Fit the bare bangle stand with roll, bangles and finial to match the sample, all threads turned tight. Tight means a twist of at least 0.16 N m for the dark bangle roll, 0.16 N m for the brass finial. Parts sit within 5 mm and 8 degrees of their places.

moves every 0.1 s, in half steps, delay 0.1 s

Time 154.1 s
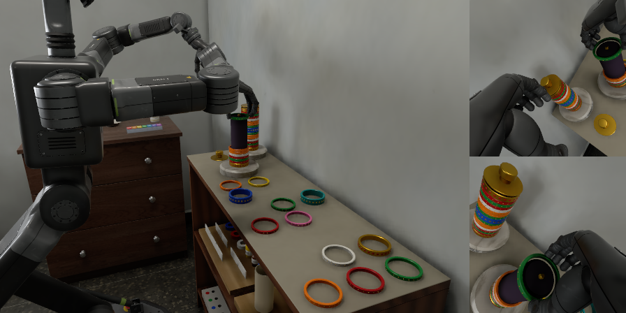C519 R505560542499600503588500547064t515508625i521588625m504586625r487581621l473583609e493526450 L476529591500600499402500518067t515494624i521412625m504412625r487412621l473410608e377497603

R502524490531500515500t500517499i499488500m501494500
R504526489534500517500
R502526490535500519500
R503528491537500520500
R503530491537500520500t500518499m501494499
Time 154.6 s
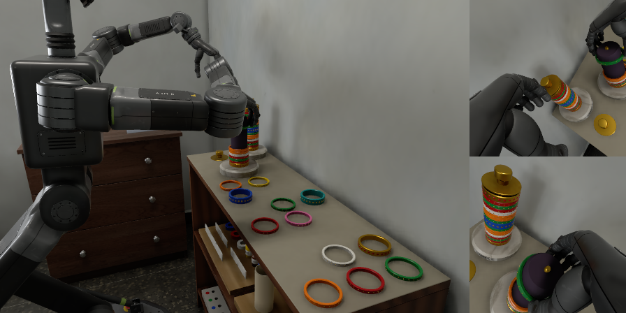C519 R505566542485595529588500547064t515507625i521588626m504586626r487581621l473583609e496539436 L476529590500600500402500518067t515494624i521412625m504412625r487412621l473410608e377497603

R503534492535500519500e491572450
R501546492531500515500t500519498i499488499e486572457
R500560494523500513500t501520498i499487499e483568466
R500566496514500507500
R499562497
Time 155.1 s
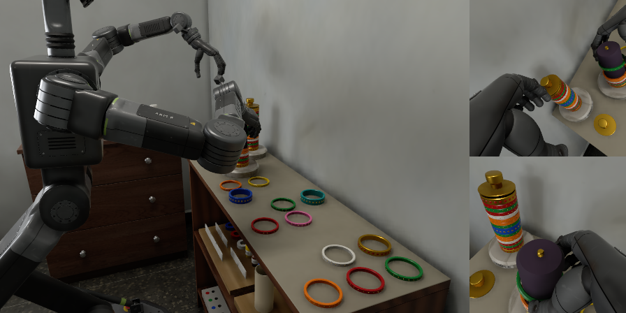C519 R505577541473581551588500547064t515507624i521587625m505585625r487581621l473583609e493555426 L476530590500600500402500518067t515494624i521412625m504412625r487412621l473410608e377497603

R498540499t500519499i499488500
hold
Rt500517499i499489500m500495500
Rt501519499
Rt502520498i500488499m500494499
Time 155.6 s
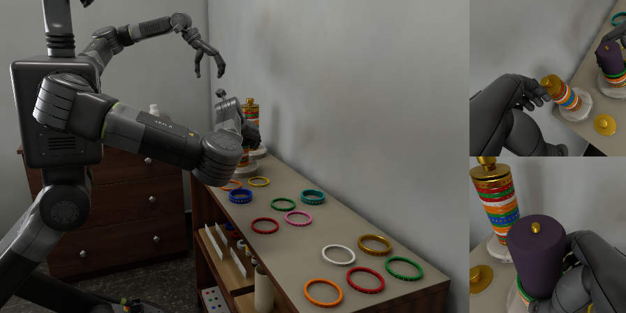C519 R506584542472581552588500547064t514507624i521587626m504586625r487581621l473583609e491557426 L476529590500600500402500518067t515494624i521412625m504412625r487412621l473410608e377497603

hold
Rt501510500i500494500m500497500
Rt499500500i499500500m500500501
Rt500499500i499501500m500501500r500501500l500501500
Rt500498500i500502500m500501500r500502500l500502500
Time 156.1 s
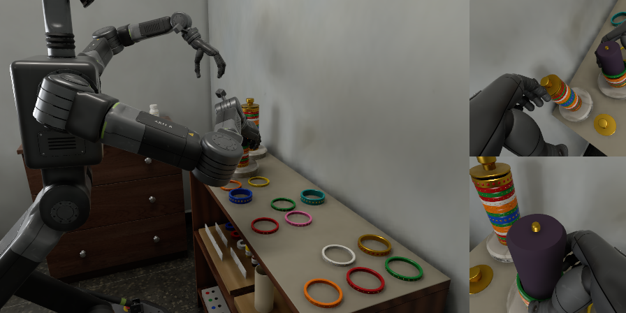C519 R505584542472581552588500547066t514506624i520588625m504587625r487581621l473583609e491558426 L476529590500600500402500518067t515494624i521412625m504412625r487412621l473410608e377497603

R499498497t500498500i500502500m500502500r500503500l500503500
Rt500497500i500503500m500503500r500504500l500503500
Rt500492500i500509500m500509500r500513500l500508499
Rt501491500i500509500m500510500r500514500l500511497
Ri500505500r500511500
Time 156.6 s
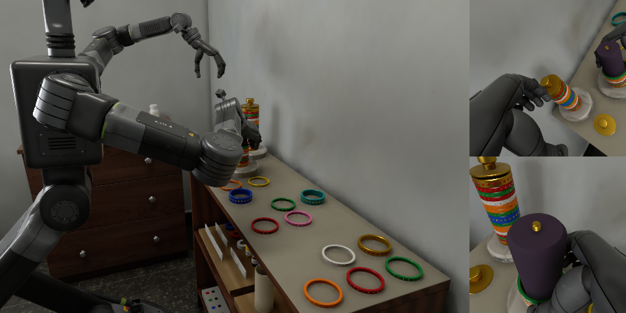C519 R505584542472581552588500547084t514498624i521598626m504596625r487594622l472594608e491558426 L476529590500600500402500518067t515494624i521412625m504412625r487412621l473410608e377497603

Rl500506498
R505492487496500499500
R514484467491500495500
R524476445484500492500
R530474424477500487500l500499500
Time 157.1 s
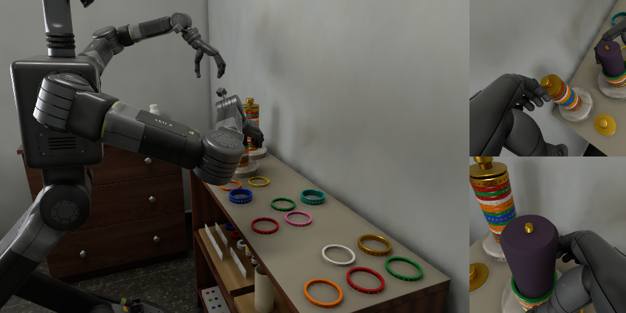C519 R508582536475584548588500547088t515495624i521598626m504598625r487599622l472599605e493554423 L476529591500600499402500518067t515494624i521412625m504412625r487412621l473410608e377497603

R524486413471500485500
R507510407469502485500l500499501
R491530407468502484500
R484540409468502484500
R482542410469502485500l500501500
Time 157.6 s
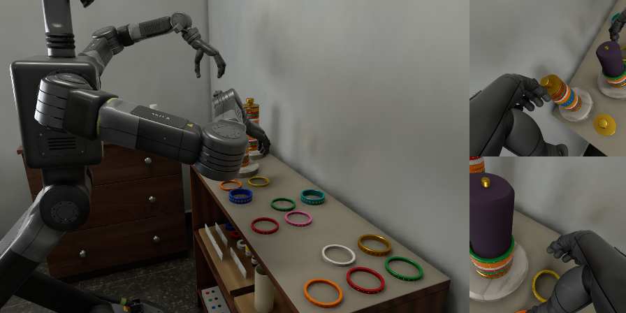C519 R510586513488596525589500546088t515495624i521598626m504599625r487599622l472598606e494548410 L476529590500600500402500518067t515494624i521412625m504412625r487412621l473410608e377497603

R482544410473502488500
R482544410474502488500
R482544410476502489500
R483540419480500491500
R487530436486500493500
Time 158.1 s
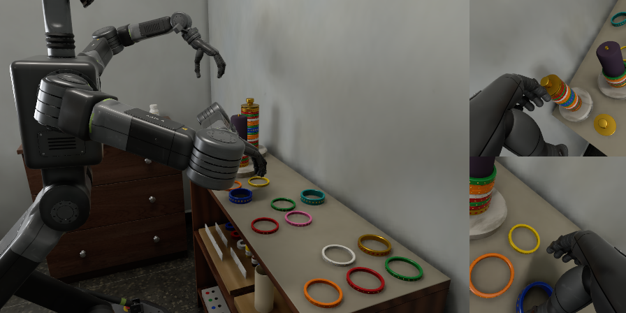C519 R506597491498600504590500544088t515495624i521598626m504599625r487599622l472597606e492548398 L476529590500600500402500518067t515494624i521412625m504412625r487412621l473410608e377497603

R492518459
R495508479496500499500
hold
hold
hold
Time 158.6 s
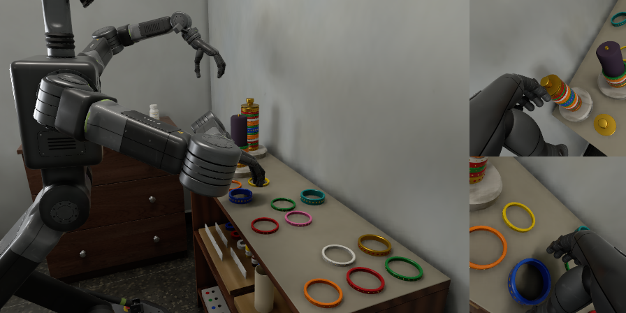C519 R506600486500600500590500544088t515495624i521598626m504599625r487599622l472597606e490549395 L476529590500600500402500518067t515494624i521412625m504412625r487412621l473410608e377497603

R500518500t500503500i500498500m500497500r500497500l500497501
R499538502t500509500i500493500m500491500r500492500l500492503
R498544499t500512500i500489500m500488500r500488500l500493503
R498534499t500511500i500490500m500489500r500489500l500495501
R499518497t500504500i500497500m500495500r500495500
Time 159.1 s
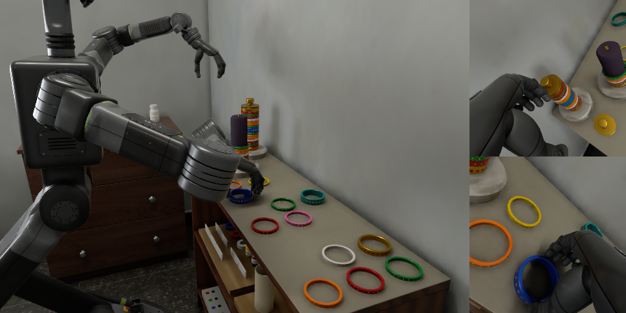C519 R506607486500600500590500544067t515506624i521589626m504587625r487587622l473587610e489552395 L476529590500600500402500518067t515494624i521412625m504412625r487412621l473410608e377497603

R499506497t500503500m500501500r500497500
Rt501511500i500496500m500499500
Rt501519499i500492500m500496500
Rt501520499i500490500m500495500
R501496498t501520498i500487500m500492499r500499500l500499500
R500474500r500497500l500497500
R501446503
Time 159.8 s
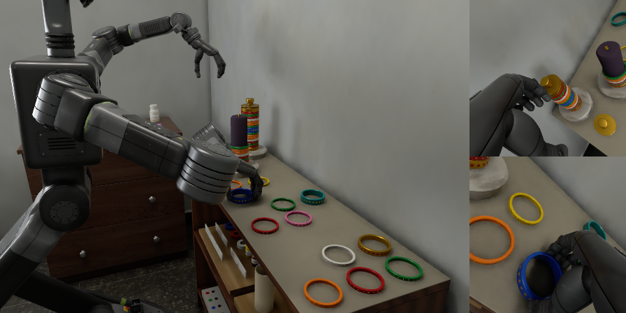C519 R505607486500600500590500544064t515509624i521589626m504587625r487583622l473585610e490552395 L476529590500600500402500518067t515494624i521412625m504412625r487412621l473410608e377497603

R499418515
R499406527
R498404546
R500406558500498500500
R497408565
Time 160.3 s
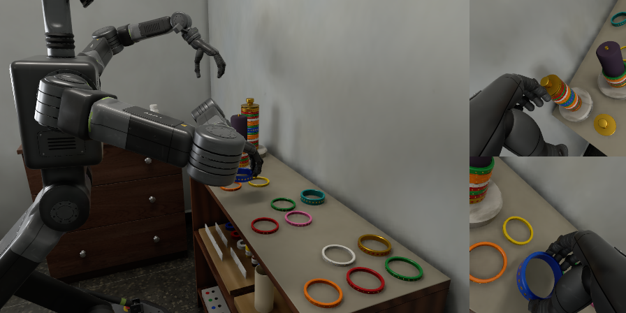C519 R506587493500600501590500544064t515509624i521589626m504587625r487581622l473583609e495543404 L476529590500600500402500518067t515494624i521412625m504412625r487412621l473410608e377497603

R499408566500498500500t501518498
R497406565
R498406563500498500500
R497406565t501517499i499488500
R499410568i499489500m501493499
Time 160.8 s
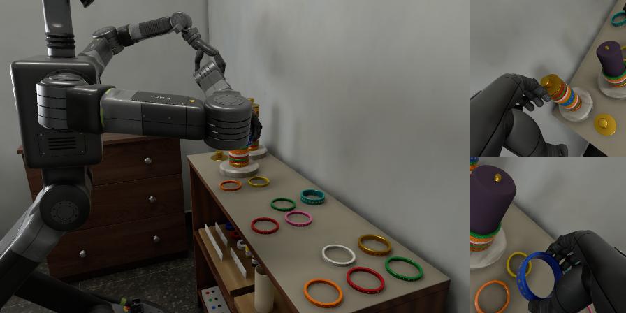C519 R506565510500600500589500546064t516508624i521589626m504586625r487581622l473583609e498530423 L476529591500600500402500518067t515494624i521412625m504412625r487412621l473410608e377497603

R498420576t500516499e494458587
R499436585501498498500
R497460595
R499476600
R498490587
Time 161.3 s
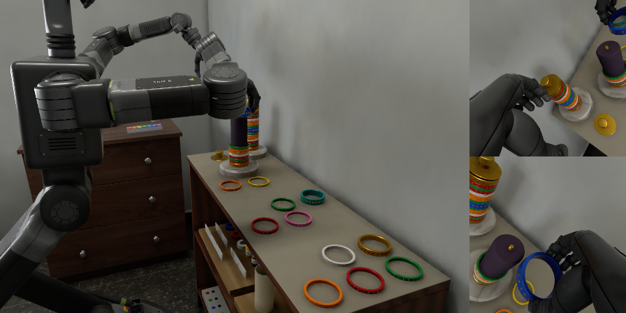C519 R505549531500600500589500547064t515508624i521589626m504586625r487581622l473583609e494521446 L476529591500600500402500518067t515494624i521412625m504412625r487412621l473410608e377497603

R498496563
R499498532
R498498510
hold
R499498497502498501500
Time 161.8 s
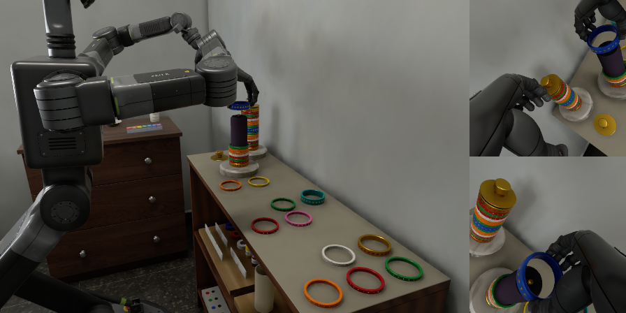C519 R505549543500600500589500546064t515508624i521589626m504586625r487581622l473583609e491519454 L476529590500600500402500518067t515494624i521412625m504412625r487412621l473410608e377497603

hold
R499498497
R497508497
R498524495
R498538495
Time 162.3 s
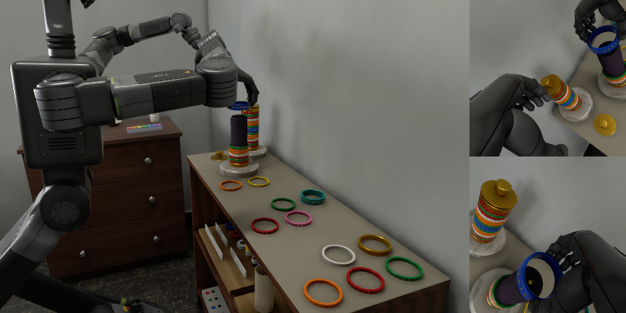C519 R505550543500600501588500547064t515508624i521589626m504586625r487581622l473583609e492521453 L476529591500600500402500518067t515494624i521412625m504412625r487412621l473410608e377497603

R500542496
R499540497
R499534497502500501500
R500528496509500505500
R501522492519500511500e509544469
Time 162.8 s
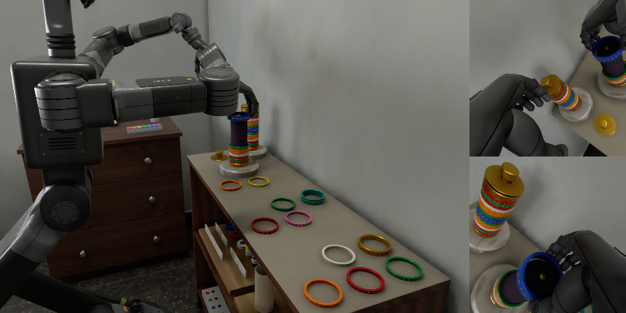C519 R505560543499600501588500547064t515508624i521589626m504586625r487581622l473583609e493526451 L476529591500600500402500518067t515494624i521412625m504412625r487412621l473410608e377497603

R502522490529500515500e511552457
R502524490532500516500
R503526492534500517500
R503526492534500519500
R503526492534500519500t501518499m500494500
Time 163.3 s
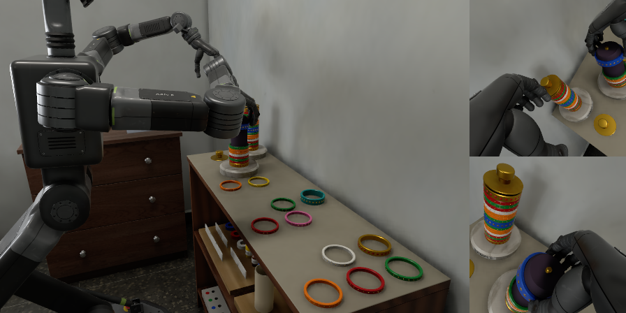C519 R505566542486596526588500547064t515508624i521588626m504586625r487581622l473583609e495540439 L476529590500600500402500518067t515494624i521412625m504412625r487412621l473410608e377497603

R503526492534502519500
R501532492532502516500t502519499
R500538494531500515500
R500544496523500513500
R499550497t501520498i499489499
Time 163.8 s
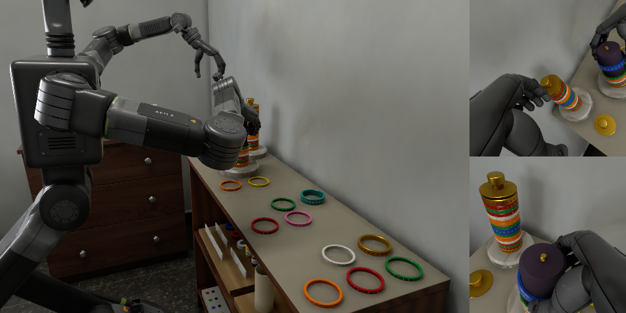C519 R505574542474583550588500547064t515508624i521588626m504586625r487581622l473583609e493553428 L476529590500600500402500518067t515494624i521412625m504412625r487412621l473410608e377497603

R498542499504500501500
R498524499
hold
Rt502519499
hold
Rt501513499i500493500m501496499
Rt500505500i500498500m500499500
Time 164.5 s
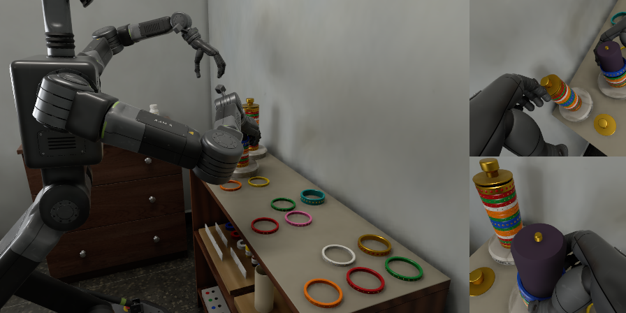C519 R505581542472581552588500547065t515507624i521588625m504586625r487581622l473583609e492556427 L476529590500600500402500518067t515494624i521412625m504412625r487412621l473410608e377497603

Rt500499500i500501500m500501500r500501500
Rt500499500i500501500r500502500l500502500
Rt500499500i500502500m500502500r500503500
Rt500498500i500502500m500503500r500503500
Rt500494500i500505500m500506500r500507500l500507499
Rt500490500i500508500m500510500r500514500l500513496
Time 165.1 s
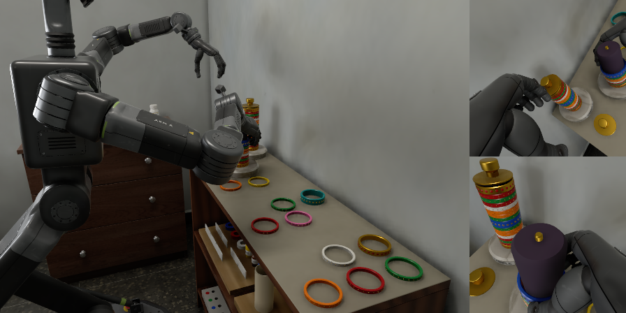C519 R505581542472581552588500547071t515504624i521591625m503590625r487585622l473586609e492557427 L476529591500600500402500518067t515494624i521412625m504412625r487412621l473410608e377497603

Rr500513500l500511496
hold
R500496494
R512488474492500497500l499503499
R524478451486500493500
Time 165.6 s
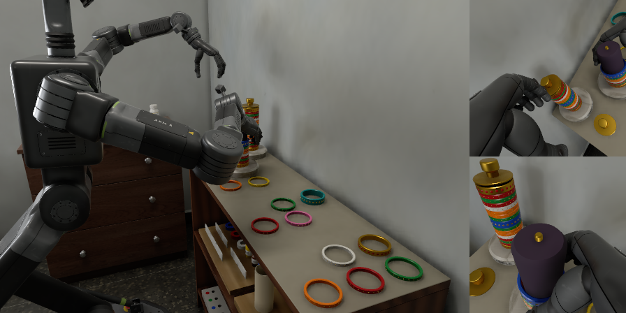C519 R505581542472581552588500547089t515495624i521599625m503599625r487599622l473597606e492556426 L476529591500600500402500518067t515494624i521412625m504412625r487412621l473410608e377497603

R536474426478504490500
R542482409474510488500
R545500401472518490500e507476451
R542522403473522492500
R539538406472526494500
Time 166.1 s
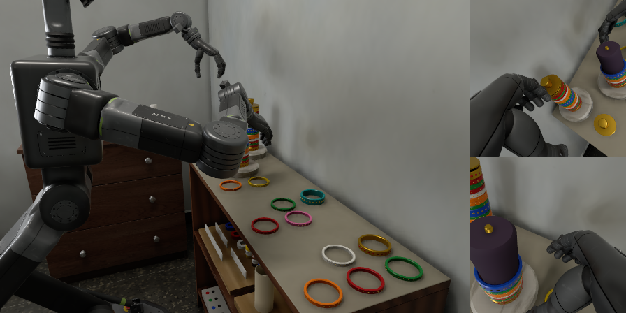C519 R516578521483592537592501539089t515495624i521599625m503599625r487599622l472599605e495549415 L476529590500600500402500518067t515494624i521412625m504412625r487412621l473410608e377497603

R538542408474528495500
R538542409474530495500
R538542408474530495500
R538542408474530495500
R542542404476528495500
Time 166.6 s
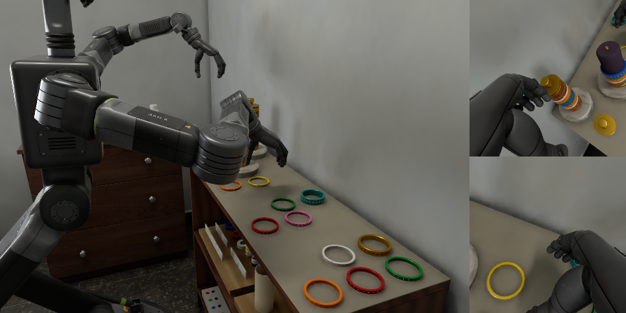C519 R526589498494598518599503515089t515495624i521599625m503599625r487599622l472599605e494548406 L476529590500600500402500518067t515494624i521412625m504412625r487412621l473410608e377497603

R539544406478524496500
R539544410480522497500
R533538423484518496500
R523526444488514498500
R512514468
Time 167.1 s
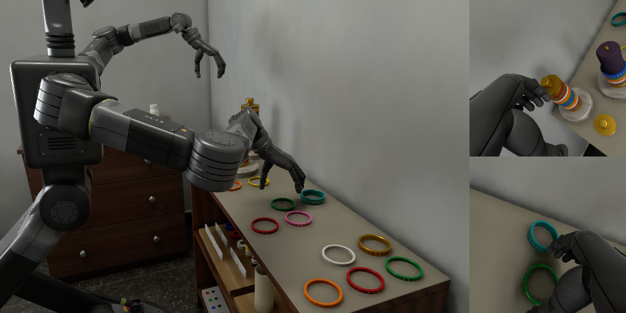C519 R535600477499600503600501495089t515495624i521599625m503599625r487599622l472599605e492549399 L476529590500600500402500518067t515494624i521412625m504412625r487412621l473410608e377497603

hold
hold
hold
R498518495t500506500i500494500m501493500r500495500l500497502
R498536493t500511500i500488500m501488500r500489500l501492503
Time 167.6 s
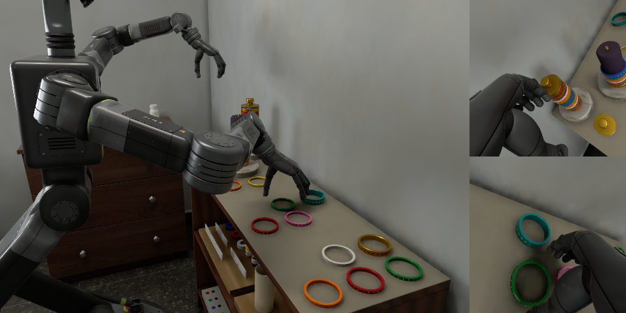C519 R536602474500600501600501493085t515496624i521597625m504597625r487598622l472598605e491549398 L476529590500600500402500518067t515494624i521412625m504412625r487412621l473410608e377497603

R498542493t500512500i500488500m500487500r500488500l501490504
R499530497t500505500i500495500m500495500r500496500l500495502
R498518499t500504500i500496500m500497500r500496500l499497500
Rt501504500m500499500r500493500l500494500
Rt501510500i500494500m500498500
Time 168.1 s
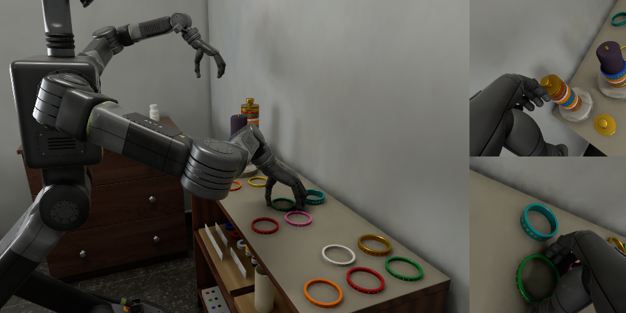C519 R536609474500600500600500493066t515505624i521587625m504585625r487584622l473585610e490552398 L476529590500600500402500518067t515494624i521412625m504412625r487412621l473410608e377497603

R498502499500500500500t501511500i500494500
Rt501512500i500492500m500497500
R498498499t501513500i500491500r500499500l500499500
R498476499500498500500t501514500i500490500m500496500
R497448503500496500500t501515499i500489500
R491420518500494500500t501516499i500488500m500496500
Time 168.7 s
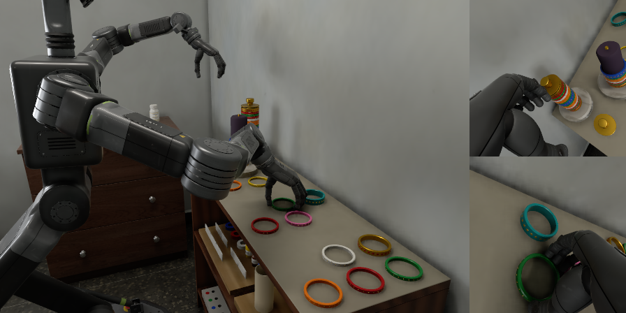C519 R536607474500600500600500494064t515507624i521587625m504585625r487580622l473582609e491550398 L476530590500600500402500518067t515494624i521412625m504412625r487412621l473410608e377497603

R481412535500490500500t501517499
R471412555500486500500t501518499i499487500m500495500
R466418569500482500500t501517499e518476549
R463422576500478500500t501516499i499488499
R463426578500478500500m501496499
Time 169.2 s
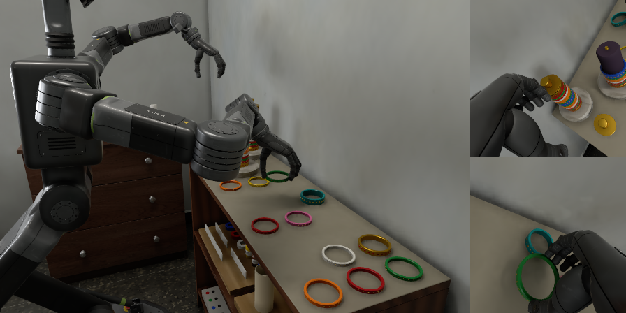C519 R531586486500600500600500505064t515507624i521587625m504584625r487580622l473582609e495543407 L476529590500600500402500518067t515494624i521412625m504412625r487412621l473410608e377497603

R463424576500478500500t501515499
R463422576500478500500i500489500
R463422576502478501500t501514500m500497500
R463424576502478501500i500490500
R463426576500478500500i499490500
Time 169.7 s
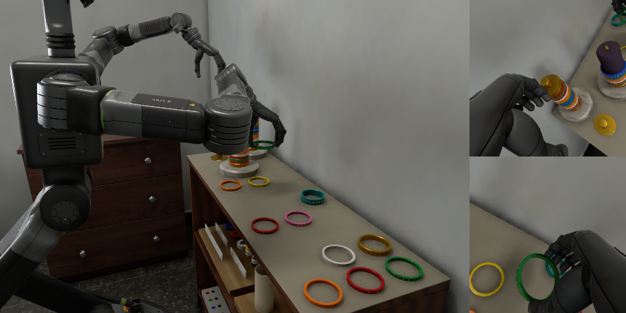C519 R522568505500600500597500523064t515507624i521587625m504584625r487580622l473582609e498534423 L476529591500600500402500518067t515494624i521412625m504412625r487412621l473410608e377497603

R463426578500480500500t501515499i499489500
R460436581502480501500t501517499i499488500m500496499e493468578
R457446589503482499500t501518499e487474582
R453466593500482500500t501517499e480480589
R455480592501484498500
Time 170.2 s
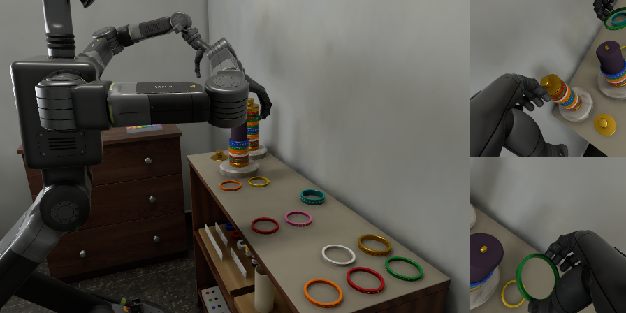C519 R512553527500600500592500540064t515507625i521588625m504585625r487580622l473582609e495525442 L476530590500600500402500518067t515494624i521412625m504412625r487412621l473410608e377497603

R461494577500488500500
R470496557503492499500
R483498528
R495498509
hold
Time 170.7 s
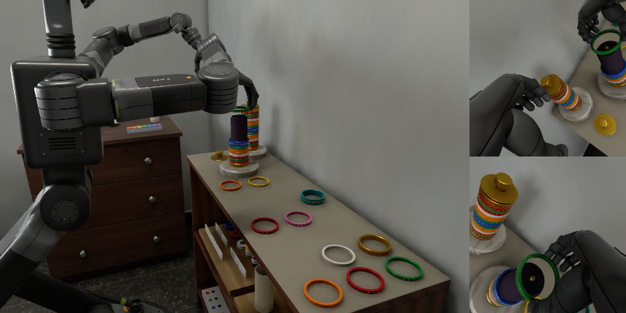C519 R505552542500600500588500547064t515507625i521588625m504585625r487580622l473582609e492523453 L476529591500600499402500518067t515494624i521412625m504412625r487412621l473410608e377497603

hold
hold
R499516497
R499532497
R500542496
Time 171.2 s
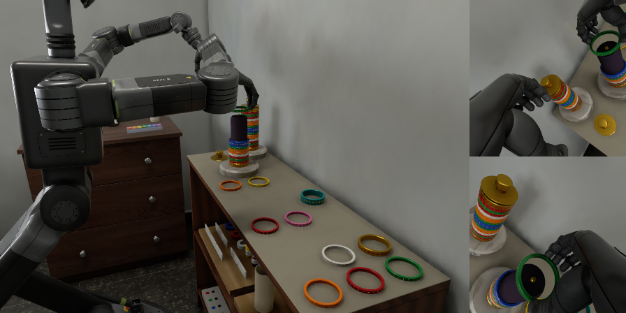C519 R505554542500600501588500547064t515507625i521588625m504585625r487580622l473582609e492525453 L476529591500600500402500518067t515494624i521412625m504412625r487412621l473410608e377497603

R500538496502500501500
R500530494509500505500
R501522492517500511500
R501518492527500514500
R503522491532500516500e509558452
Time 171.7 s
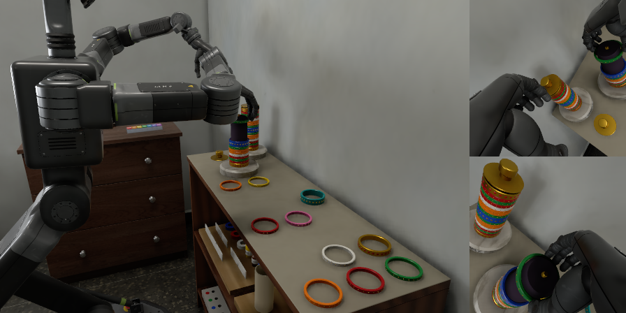C519 R505562542495600508588500547064t515507625i521588625m504585625r487580622l473582609e494532447 L476529591500600499402500518067t515494624i521412625m504412625r487412621l473410608e377497603

R503526491534500517500
R503528492534500519500
R501526492534500519500
R501526492534500519500
R501528492534500517500
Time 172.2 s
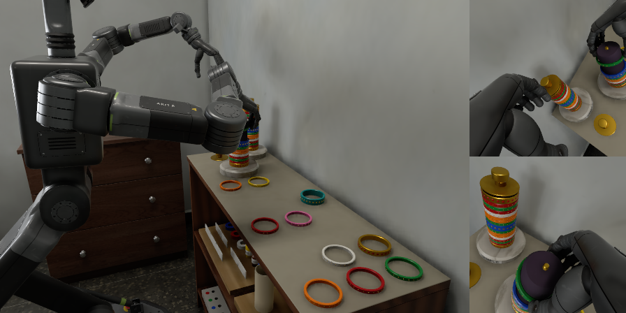C519 R506568542481591536588500547064t515507625i521587625m504584625r487580622l473582609e494547434 L476529590500600500402500518067t515494624i521412625m504412625r487412621l473410608e377497603

R500530494531500515500
R500534496521500512500
R499536497512500507500
R499528497
hold
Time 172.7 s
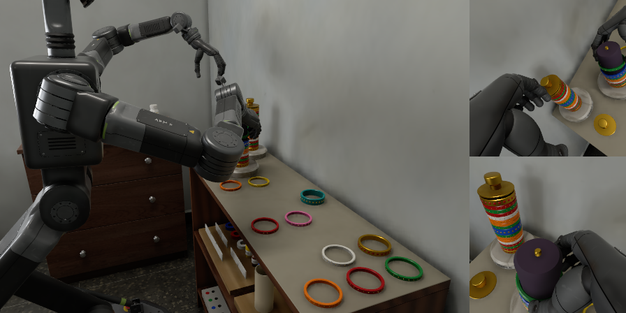C519 R506576541472581552588500547064t515507625i521587625m504585624r487580622l473582609e492557427 L476529590500600500402500518067t515494624i521412625m504412625r487412621l473410608e377497603

hold
hold
Rt501509500i500493500m500498500
Rt500499500i500499500m500499500
Ri500501500m500501500r500501500l500501500
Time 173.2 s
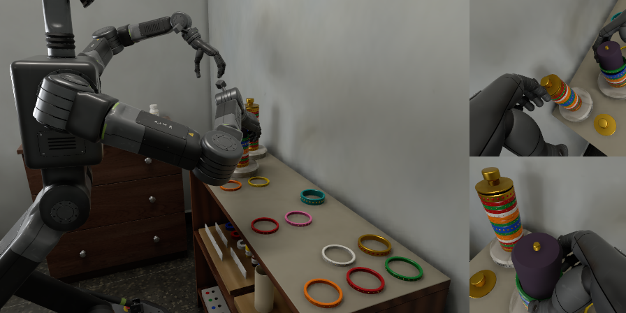C519 R506577541472581552588500547064t515507625i521588625m504585624r487580622l473582609e492557427 L476529591500600500402500518067t515494624i521412625m504412625r487412621l473410608e377497603

Rt500499500i500502500m500502500r500502500l500502500
Rt500499500i500502500m500503500r500503500l500503500
Rt500498500i500503500m500503500r500504500l500503500
Rt500492500i500508500m500509500r500513500l500510498
Rt500491500i500508500m500511501r500515500l500513496
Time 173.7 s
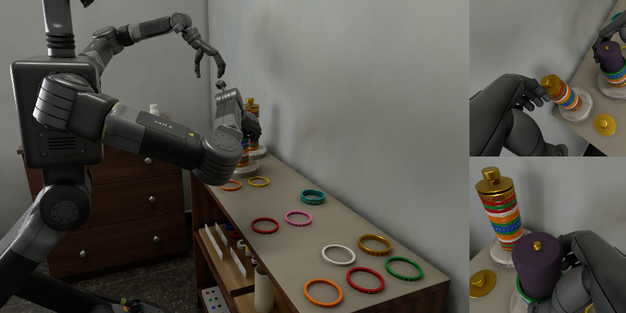C519 R506577541472581552588500547071t515503625i521592625m504589624r487584622l473586609e491557427 L476529590500600500402500518067t515494624i521412625m504412625r487412621l473410608e377497603

Rr500512500
Rl500505498
R506492485496500499500
R519480460489500494500l500501500
R527476439480504491500
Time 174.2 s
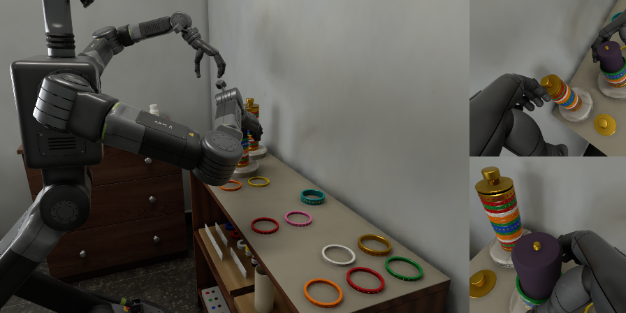C519 R506576540473582551588500547088t514495624i521599625m504599625r487599622l472599605e492556425 L476529591500600500402500518067t515494624i521412625m504412625r487412621l473410608e377497603

R527482431473512488500
R515502437469518491500
R496526452469524491500
R483546464469528493500
R475552474470530493500e496510535
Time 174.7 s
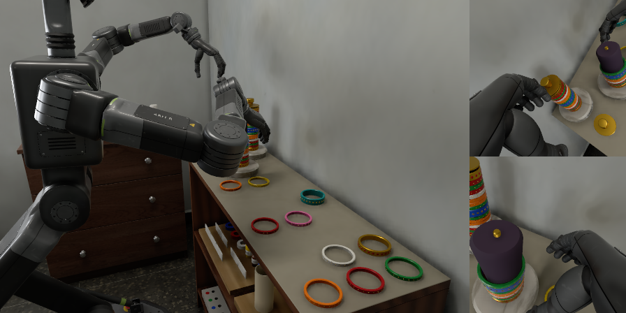C519 R511578525486593533594502534088t514495624i521599625m504599625r487599622l473598606e495550423 L476529590500600500402500518067t515494624i521412625m504412625r487412621l473410608e377497603

R474556473472530494500e493516538
R467564469472532494500e489522536
R464568459472532494500e493510531
R456564452472530494500e502486529
R457554450476528495500e507470526
